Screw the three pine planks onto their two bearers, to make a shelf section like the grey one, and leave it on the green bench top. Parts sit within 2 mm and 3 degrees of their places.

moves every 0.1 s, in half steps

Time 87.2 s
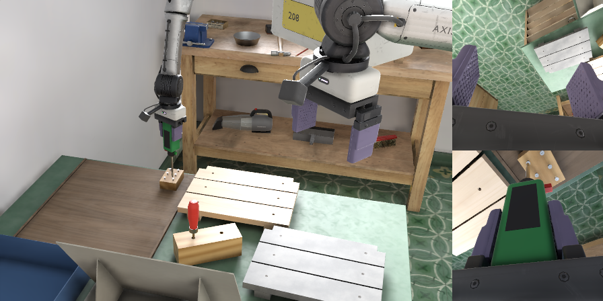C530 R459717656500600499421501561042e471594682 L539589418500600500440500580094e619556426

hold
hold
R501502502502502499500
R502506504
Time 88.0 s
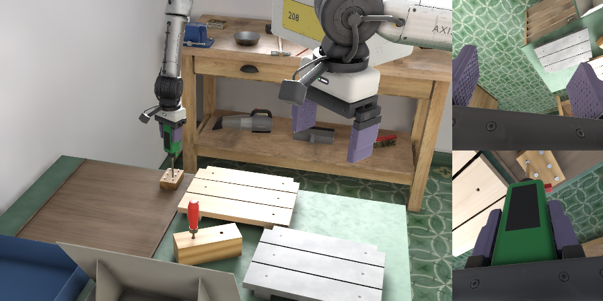C530 R459719656500600500421501562042e472596681 L538589419500600500440500580094e619556426

R502510499
hold
hold
hold
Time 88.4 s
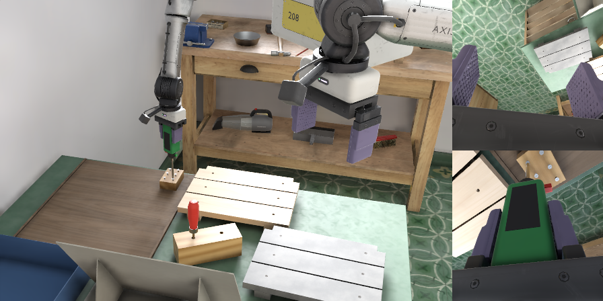C530 R459719656500600500421501562042e472596681 L538589419500600500440500580094e619556426

hold
hold
hold
hold
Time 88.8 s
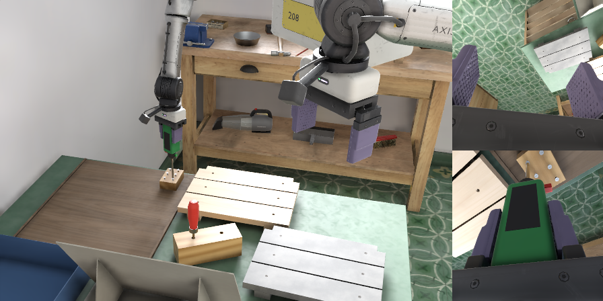C530 R459719656500600500421500562042e472596681 L538589419500600500440500580094e619556426

hold
hold
hold
hold
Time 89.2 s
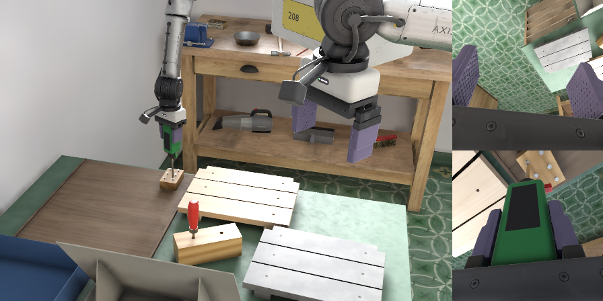C530 R459719656500600500421500562042e472596681 L538589419500600500440500580094e619556426

hold
R502486499
R502466499
R498448501
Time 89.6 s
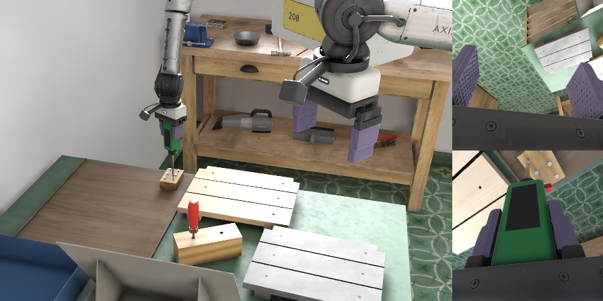C530 R459715656500600500422500562042e471593682 L539589418500600500440500580094e619556426

R502444499
R524454491
R551470481
R577486471
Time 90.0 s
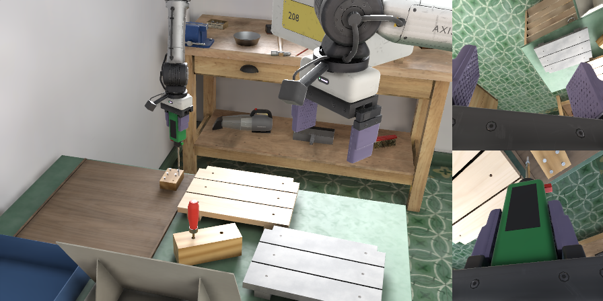C530 R466706653500600500422500562042e470584684 L539589418500600500440500580094e619556426

R590494465
R595498462500500500500
R588502466
R558512478
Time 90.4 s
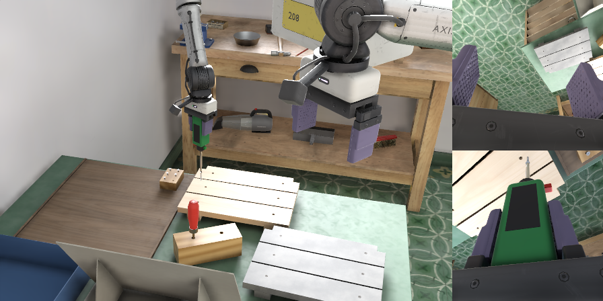C530 R486707646500600500422500562042e473589685 L539589418500600500440500580094e619556426

R526522490
R507518497
R504508498
R500502500
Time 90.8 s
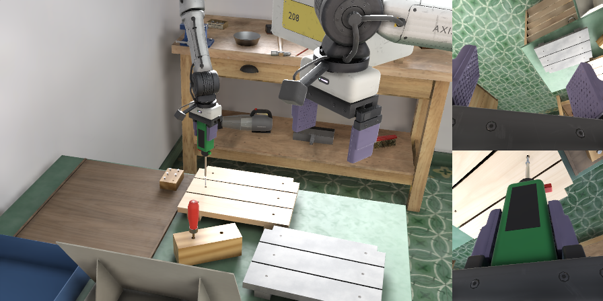C530 R488710645500600500422500562042e475593685 L539589418500600500440500580094e619556426

hold
hold
hold
R498500501
R498502501
